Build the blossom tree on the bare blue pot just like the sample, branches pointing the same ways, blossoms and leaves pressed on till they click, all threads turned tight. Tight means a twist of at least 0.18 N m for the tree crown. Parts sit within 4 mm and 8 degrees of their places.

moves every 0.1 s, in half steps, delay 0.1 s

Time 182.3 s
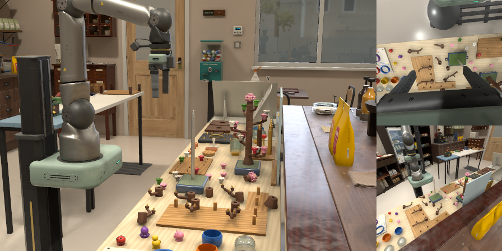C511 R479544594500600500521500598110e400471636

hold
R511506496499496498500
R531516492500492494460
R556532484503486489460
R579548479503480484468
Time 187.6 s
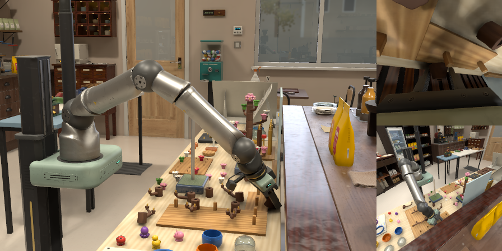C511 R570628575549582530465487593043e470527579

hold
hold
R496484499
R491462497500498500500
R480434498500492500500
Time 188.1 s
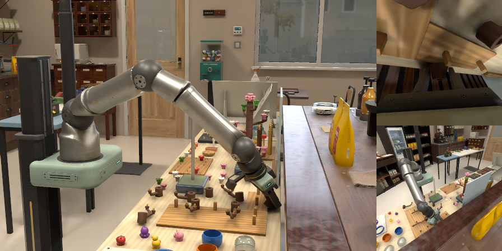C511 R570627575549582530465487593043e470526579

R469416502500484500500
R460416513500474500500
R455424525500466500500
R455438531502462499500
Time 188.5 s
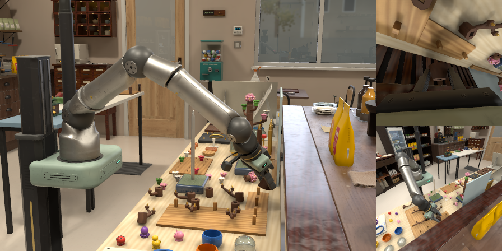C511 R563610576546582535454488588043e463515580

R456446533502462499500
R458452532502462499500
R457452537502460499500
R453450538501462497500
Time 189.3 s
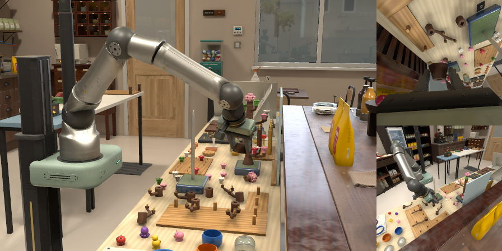C511 R543586592521580556413489549043e451502581

R435432552504462494500
R437434552506462494500
R437434552508464493500
R439438551508464493500
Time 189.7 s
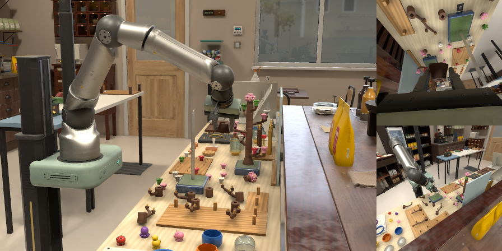C511 R529571603508578562403493522043e442493586

R438442549509464495500
R442446548511462496500
R444450543511462496500
R448462540510466497500
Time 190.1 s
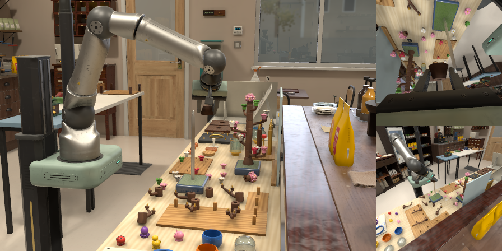C511 R515558614493574567400497494043e435487591

R454476534508470498500
R469498522506478498500
R483516512504488501500
R493514504503494501500
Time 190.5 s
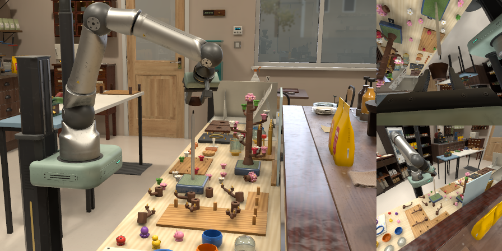C511 R506553621481570568404500473043e432485593

R499504503
hold
R500500500
hold
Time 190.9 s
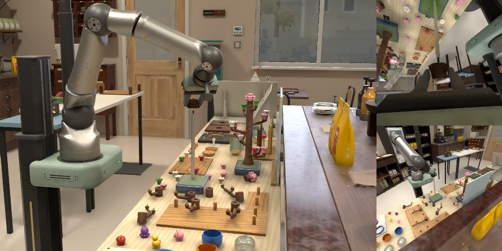C511 R504555622478569568405500469043e433485593

R500512500
R500522500499498498500
R500528500
R500530500
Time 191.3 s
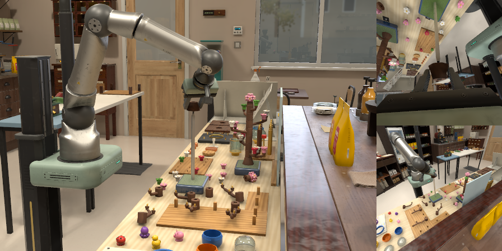C511 R504558622477570568405500468043e433486592

R500530500
R500532500
R500542500
R501554497
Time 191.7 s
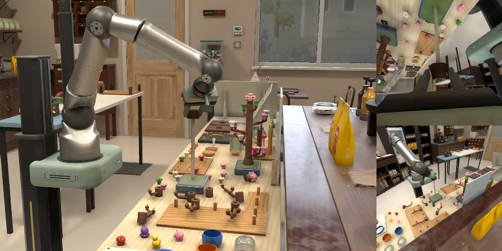C511 R504566622477570568405501468043e435488590

R501570497
R501582497
R501588497
R499588498
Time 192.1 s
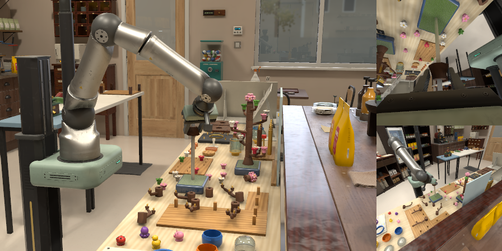C511 R504582622477569568405500468043e440493585

R499588498500500500497
R501588497
R501588497
R499586498
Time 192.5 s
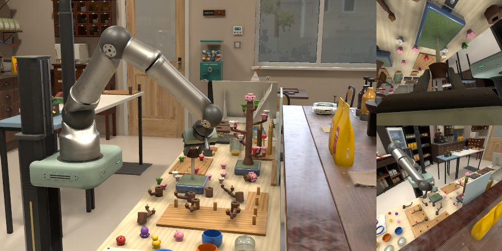C511 R504601622477569569405500468043e447502578

R500582500497502499497
R500572500
R500550500500500500500
R500530500
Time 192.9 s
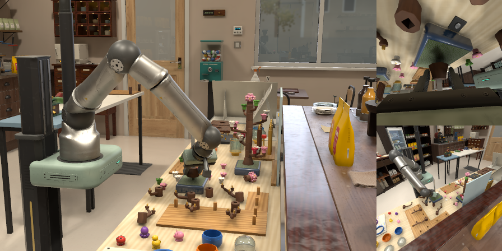C511 R504618622478570568405500469043e453513573

hold
R500502500500500500512
hold
hold
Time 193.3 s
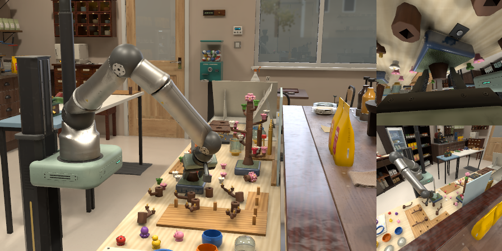C511 R504621622477569568405500468055e455515572

R500500500
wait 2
R505488488
R509476476
R512468465498502501500
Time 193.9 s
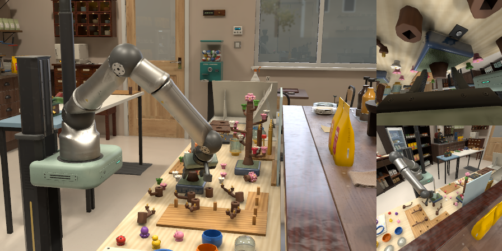C511 R505619620477569568405500468055e455515572

R519466454497504499497
R532470435497510499500
R542476420496518499497
R545482412496524501500
